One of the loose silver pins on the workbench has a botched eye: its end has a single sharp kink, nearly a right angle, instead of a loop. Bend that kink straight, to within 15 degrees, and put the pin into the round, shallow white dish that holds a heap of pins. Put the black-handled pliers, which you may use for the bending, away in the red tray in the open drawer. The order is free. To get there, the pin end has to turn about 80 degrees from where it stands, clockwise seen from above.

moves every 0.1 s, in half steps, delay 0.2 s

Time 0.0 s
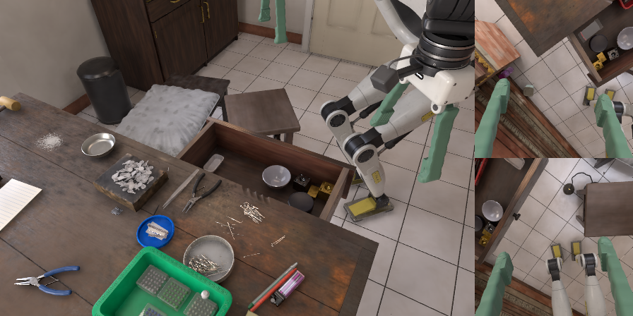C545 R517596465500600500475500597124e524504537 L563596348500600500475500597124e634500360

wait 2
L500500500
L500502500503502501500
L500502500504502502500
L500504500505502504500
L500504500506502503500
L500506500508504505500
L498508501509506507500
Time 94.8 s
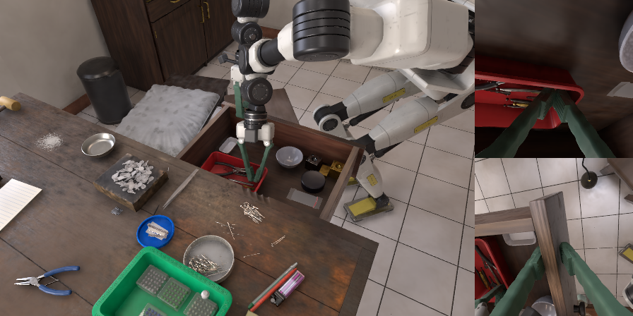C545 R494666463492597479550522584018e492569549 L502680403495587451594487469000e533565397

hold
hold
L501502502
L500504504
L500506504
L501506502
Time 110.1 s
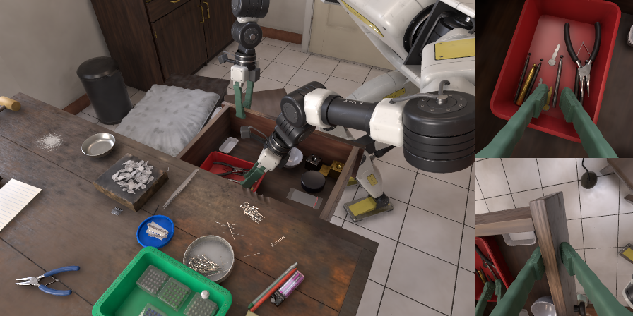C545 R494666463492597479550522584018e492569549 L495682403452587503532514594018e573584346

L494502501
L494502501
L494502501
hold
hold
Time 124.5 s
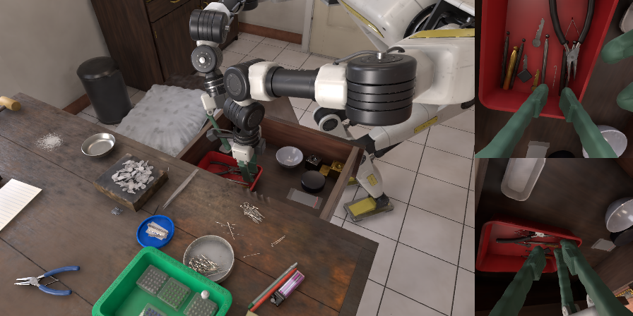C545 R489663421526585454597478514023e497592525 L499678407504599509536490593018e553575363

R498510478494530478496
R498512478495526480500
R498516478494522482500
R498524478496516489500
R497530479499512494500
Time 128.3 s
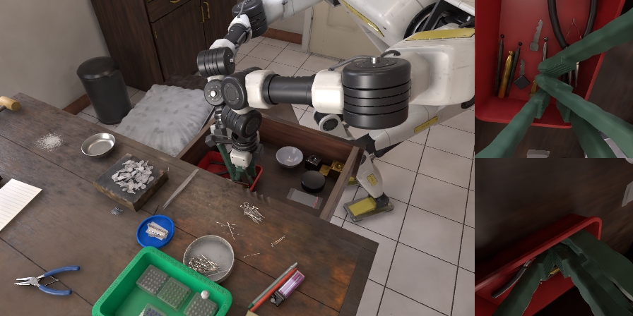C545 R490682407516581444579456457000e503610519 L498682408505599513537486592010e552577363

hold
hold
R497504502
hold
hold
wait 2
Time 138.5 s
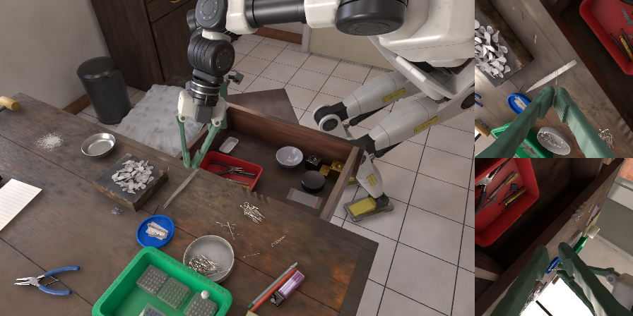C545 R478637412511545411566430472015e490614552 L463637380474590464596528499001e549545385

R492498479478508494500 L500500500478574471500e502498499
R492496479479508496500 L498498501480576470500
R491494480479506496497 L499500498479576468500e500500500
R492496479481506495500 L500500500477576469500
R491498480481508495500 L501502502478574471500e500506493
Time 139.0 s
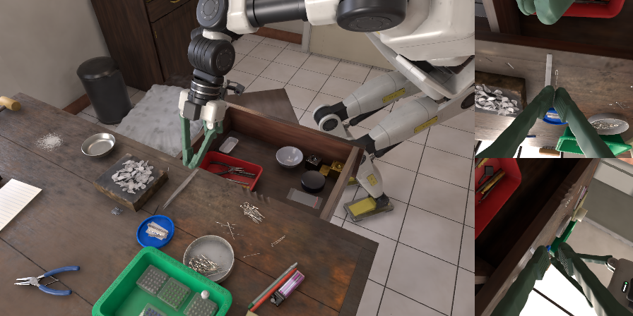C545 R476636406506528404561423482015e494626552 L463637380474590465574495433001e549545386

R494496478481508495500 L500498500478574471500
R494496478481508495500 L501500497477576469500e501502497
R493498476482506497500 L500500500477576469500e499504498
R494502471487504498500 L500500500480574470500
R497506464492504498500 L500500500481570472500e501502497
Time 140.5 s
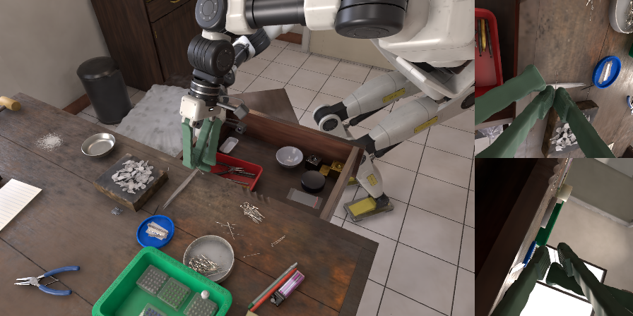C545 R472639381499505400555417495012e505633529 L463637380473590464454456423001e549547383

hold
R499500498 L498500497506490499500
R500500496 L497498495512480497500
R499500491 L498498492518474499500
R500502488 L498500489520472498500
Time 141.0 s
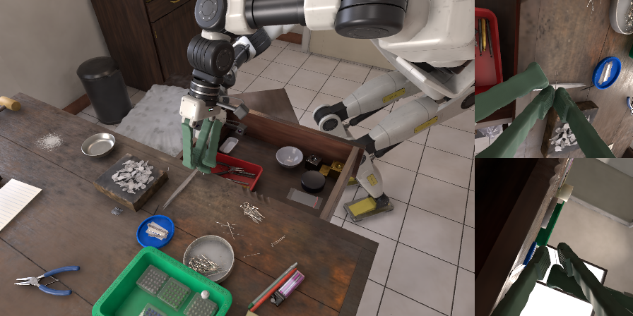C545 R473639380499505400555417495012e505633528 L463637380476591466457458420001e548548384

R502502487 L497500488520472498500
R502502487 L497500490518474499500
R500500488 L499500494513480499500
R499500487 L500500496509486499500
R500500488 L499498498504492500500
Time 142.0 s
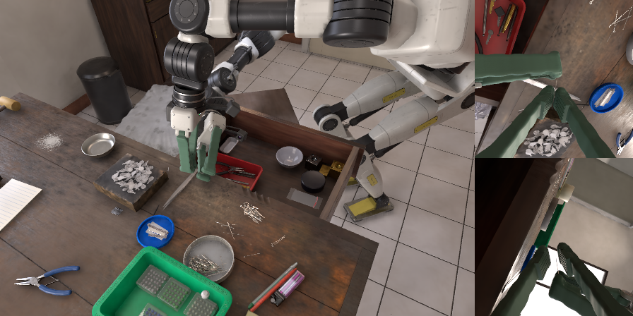C545 R473640375499505400555417495012e508630521 L462636377486597479483477404001e544553385

hold
L500500504496508500500
R500498500 L501502506489518502500
R500496500 L502500508483524503500
L502500508480528502500
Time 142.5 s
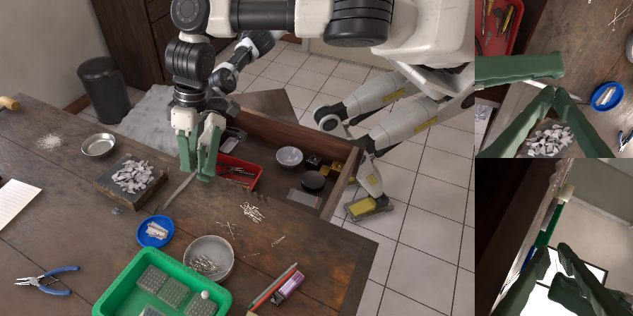C545 R473640374499505400555417495012e508630521 L463637378484596476477473406001e545552384

R500498500 L503502510479528501500
L503502510482526501500
L502500508487522501500
L503500505491518501500
hold
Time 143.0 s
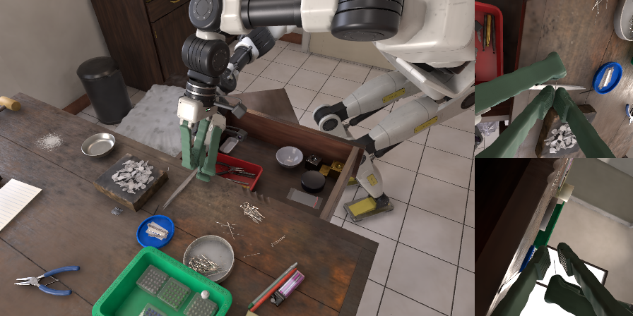C545 R473639374499505400555417495012e508630521 L463637380475591466457458420001e548548383

L500502500497502499500
hold
hold
hold
R499500498500500500488
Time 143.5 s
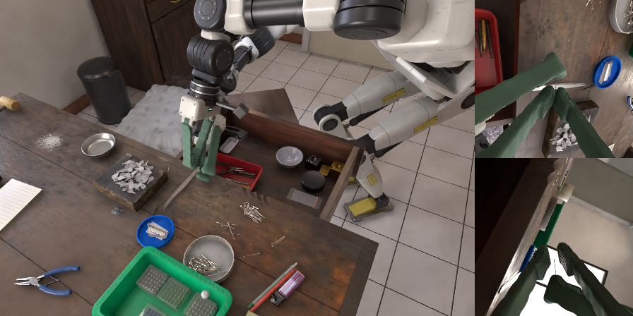C545 R473639374499505400555417495012e508630521 L463637381474590464453456423001e548548383

hold
R500500500
hold
hold
hold
L499500498503498501500
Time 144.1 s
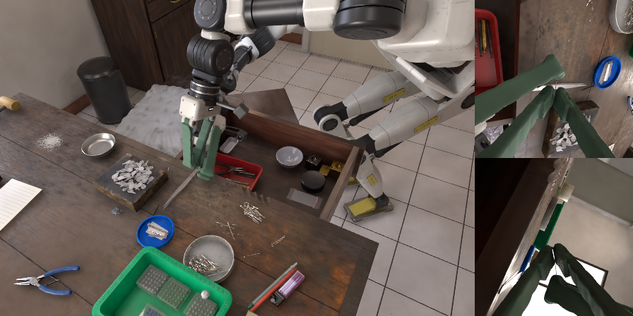C545 R473639374499505400555417495001e508629520 L463637381474590464453456423001e548548383

L497498499505494501500
R500500500499500503500 L495498496508488502500
L494496494513482502500
R503502501499500503500 L495496491514478501500
L495496491517474501500
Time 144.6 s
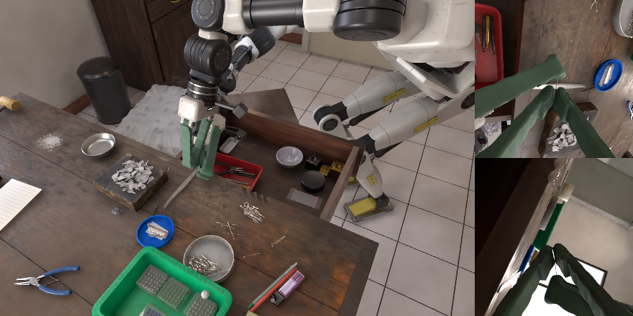C545 R472639374499505400556417495001e508629520 L463637380476592468461461417001e548549383

R501500502501500502500 L493496492517474501500
L493496492519474500500
R502500499501498502500 L495496491519474500500
L496498489519474500500
R503502498499500503500 L496498489519474500500
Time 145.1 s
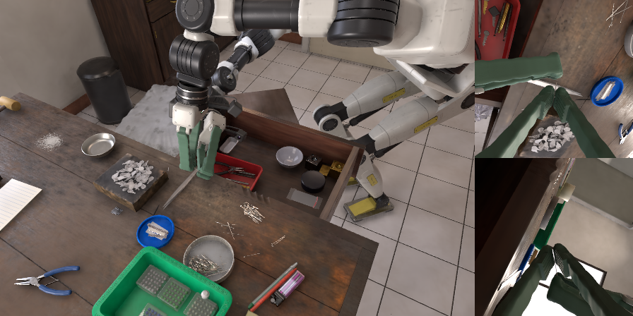C545 R472639374499506400558418495001e508629521 L462636378483596479482476405001e546552383

L497498490519474500500
R503502501500500500500 L497498490519474500500
L498500489518474499500
L498500489518474499500
L497500488518474499500e488510514
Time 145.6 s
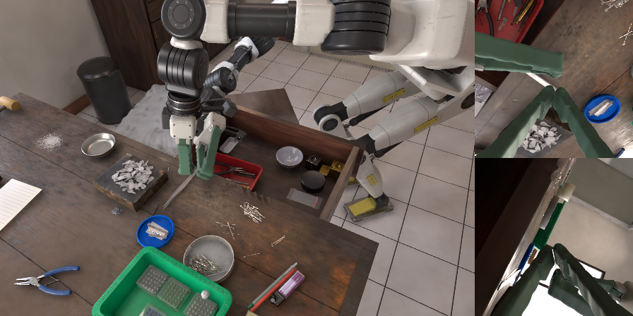C545 R472639374499506400558419495001e508629521 L462636374488599494509495401001e543557384

R502500499501498497500 L499502487517474497500e487506517
L500502488517474497500e489506516
R503500501501500497500 L502502487519472496500e487510517
R503502501498500497500 L502504487517474497500e488516512
R501502502498500497500 L500502488514476496500e491510508
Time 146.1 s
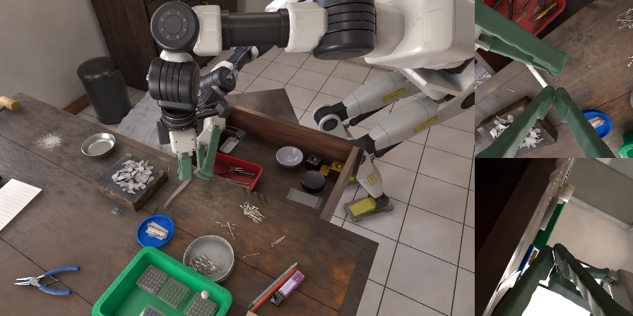C545 R473639374499506400557418495001e508629520 L462636371491599509534512407000e539560388

L501502490512480497500e497508502
R501500502501500497500 L500500493508486498500e499502498
R501500502 L499500494504490500500
hold
hold
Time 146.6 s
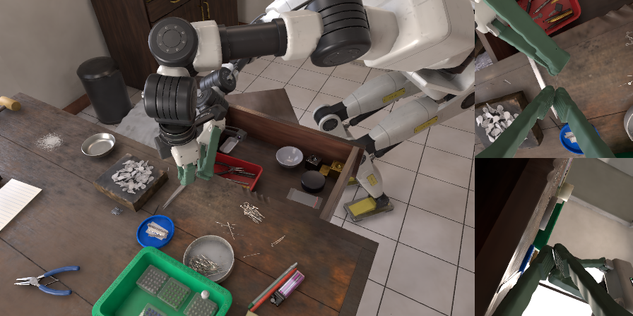C545 R472639374499505400555417495001e508629520 L462637370492598517547519414000e538562389

L499498498500500500500
hold
hold
L499500498498500501510
hold
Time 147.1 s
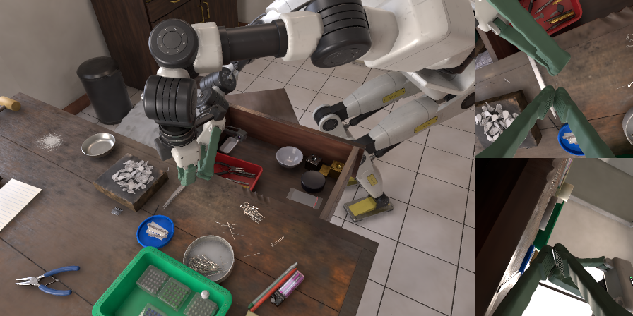C545 R472639374499505400555417495001e508629520 L462637370492598517547519414000e538562389

hold
hold
hold
L500500500500500500492
hold
hold
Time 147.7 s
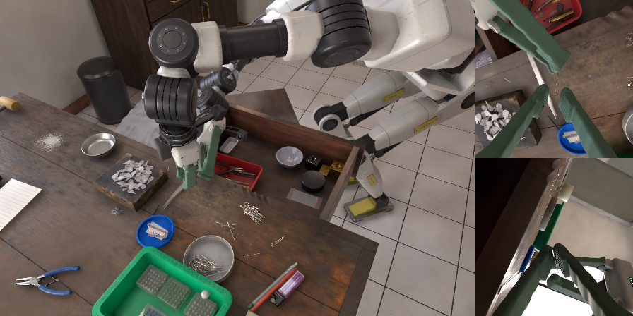C545 R473639374499505400555417495001e508629520 L462637370492598517547519414016e538562388

hold
hold
L503500501
L505500501
L506500503
L509502507e516488484
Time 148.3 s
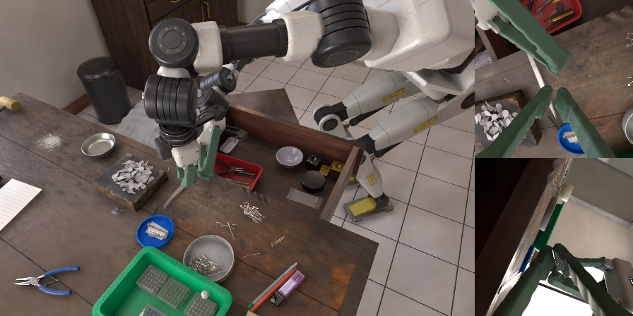C545 R473639374499505400555417495001e508629520 L463637370492598517548519414006e539561387

L510502506e519486482
L509500504e518486483
L508502505
L505502504
L504500502
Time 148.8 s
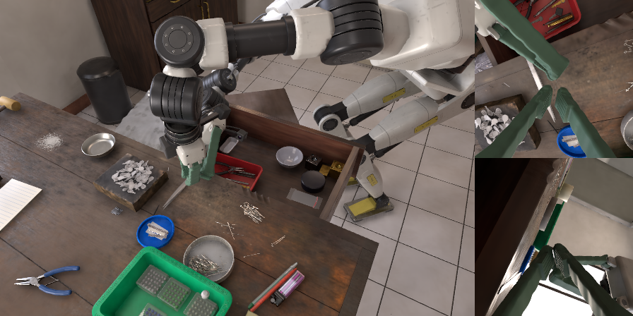C545 R473639374499505400555417495001e508629520 L465637371492598516547519414006e543558383

hold
L500500500
hold
L500500500500500500494
L500500500
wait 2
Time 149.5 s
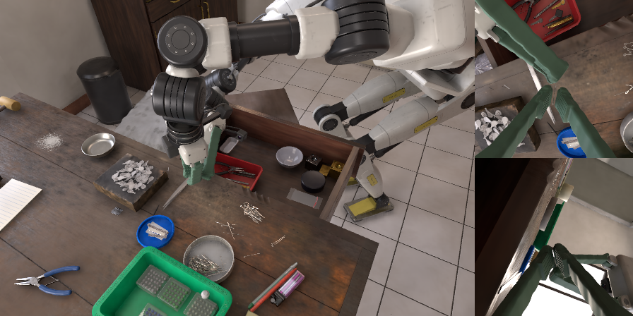C545 R473639374499505400555417495001e508629520 L465637372491598517547519414006e544558382

hold
hold
L502500499502498499500
L501500497504494500500
R498500501498500501500 L500500496507488500500
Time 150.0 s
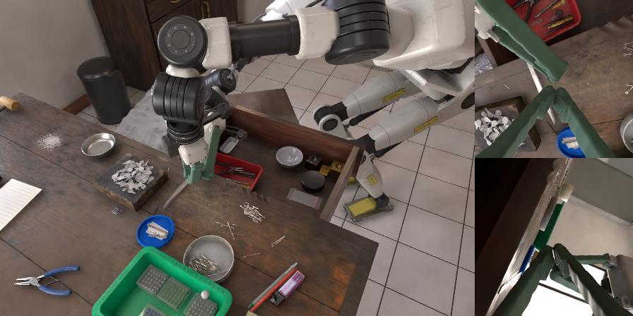C545 R473639374499505400555417495001e508629520 L465637372491598517548519414001e543558382

R500500500497500499500 L500500493509482499500
R500500500497500499500 L502502492511478498500
R501500502496500498500 L502502492512474497500
L504502491514472496500e507510484
R501502502498500497500 L504502491516472495500e507508484
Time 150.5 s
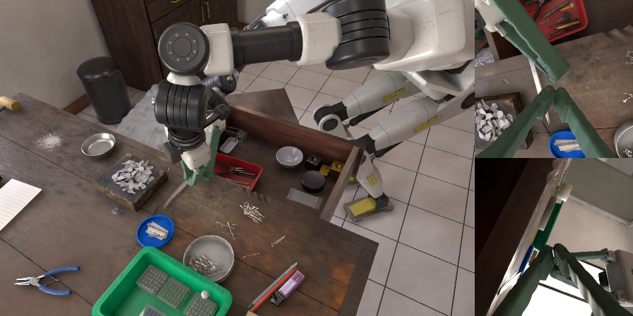C545 R472639374499503400555417497001e509630520 L466638370490597523560525424001e544561379

R501500502499500494500 L504502491516472495500e505510481
R501502502499500494500 L504504491516472495500e509510476
R502502503499500494500 L506504490516472495500e518508471
L507504491516472495500
R502500503499500494500 L507504491513470495500
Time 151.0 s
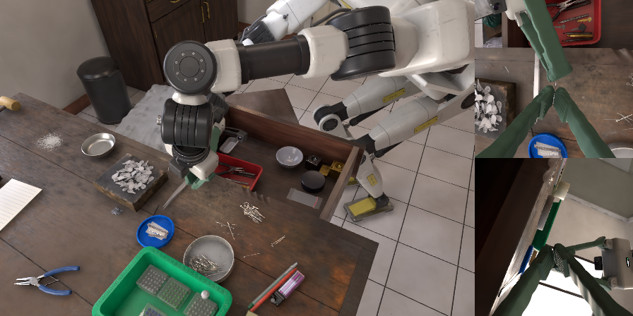C545 R472639374499502400551414498001e509631519 L467639369487593535579531447001e547563374

R500500504499498494500 L507504491513470495500
R500500504499498494500 L507504491515472494500e526506469
R499500503500500493500 L508504490515470494500e527510468
R502500503499500491500e500506504 L509504492514470492500e526516466
R502500503500500493500 L510504494514470492500e531516463
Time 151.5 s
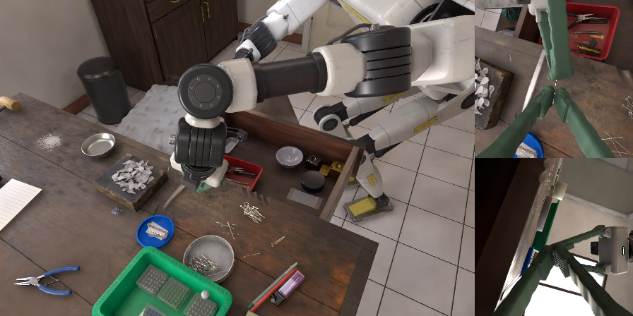C545 R473639374501501400547412499001e510630518 L469640368482588544591532474001e552567366

R499504505500500493500 L509508495514470492500e538516459
R498496504500500493500 L506502494512470493500
R500498504500500493500 L510502494510472494500
R499498505499502494500 L509502495509476495500
R498500504500502496500 L506504494507482496500
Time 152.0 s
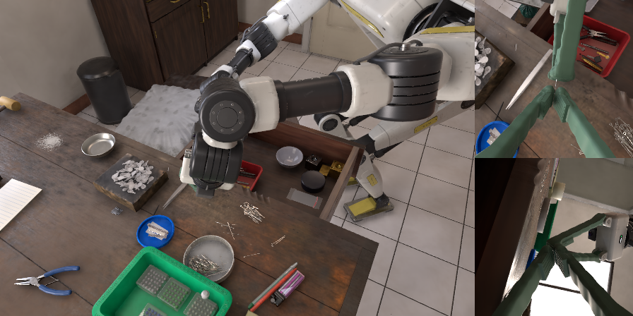C545 R473639374501501400540408499001e510631518 L471641368475584549596526506001e561571356

L503502494505488497500
L503500494
hold
L501502495
hold
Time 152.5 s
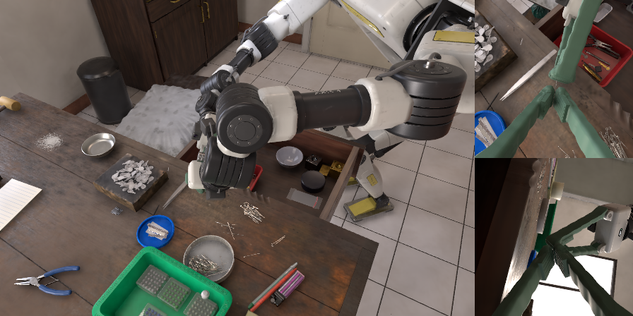C545 R473639373500501400538408499001e510631519 L472641368472582550596523516001e565573353

R496500505499500498500
L504502495502494499500
R496500505501500497500 L504502495503488498500
R498500504500502496500 L507504496507482496500
R496500505500502496500 L510504497508476493500
R496500505500500493500 L511504498509472492500
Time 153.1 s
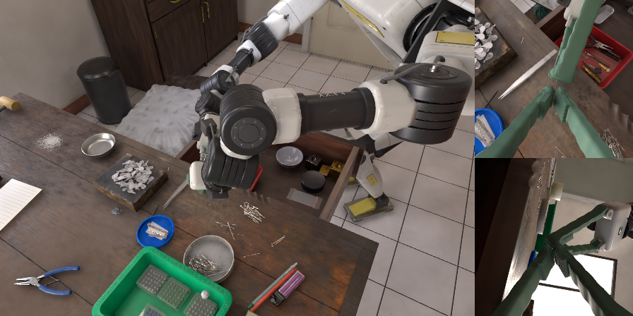C545 R473639373501501400536407500001e510631518 L472641368470581550595522521001e568575350

R496498505500500493500 L512504500510468494500
R496498505500502493500 L513504499510468494500
L512502500510470494500
R494498506500502496500 L509502499510472494500
R493500504500500496500 L509502499509476495500
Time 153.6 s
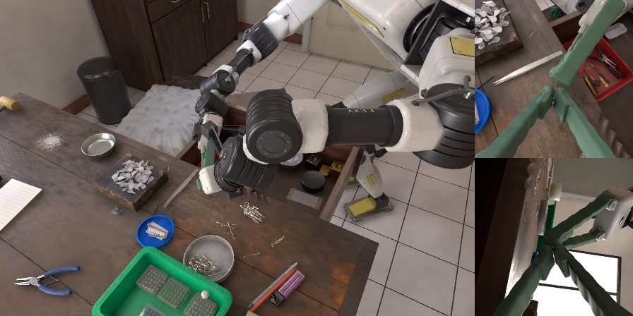C545 R473639374501501400531405499001e510631518 L475642369462579548587513548001e579582343

R495500503 L508504498505482497500
R493500504499502498500 L506502499503488498500
hold
hold
R493500504
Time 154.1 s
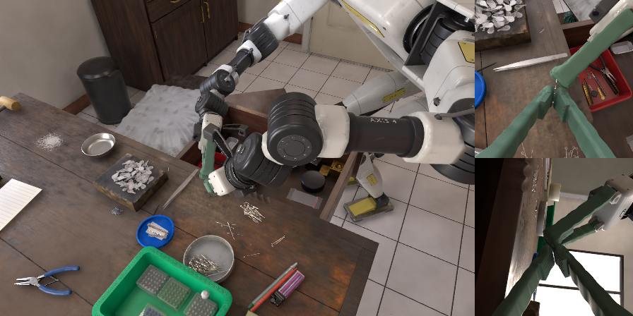C545 R474639374501500400528404500001e511631518 L476642370456577545578508562001e584585340

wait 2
L502502499
L501502502
L499500503
L499500503499500498500
hold
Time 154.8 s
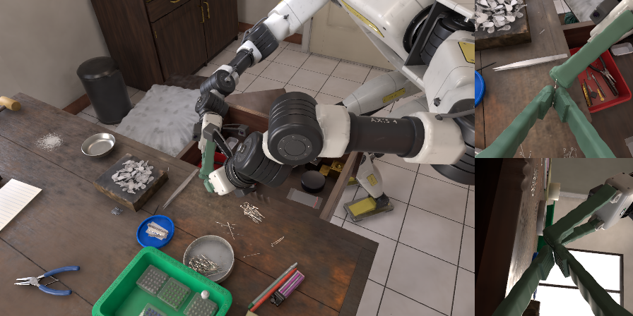C545 R473639374501500400528404500001e511632518 L476642370456577545578507563001e584585340

hold
R498500501
hold
R498500501502500499510
R498500501500500500506
hold
R502498499500500500500
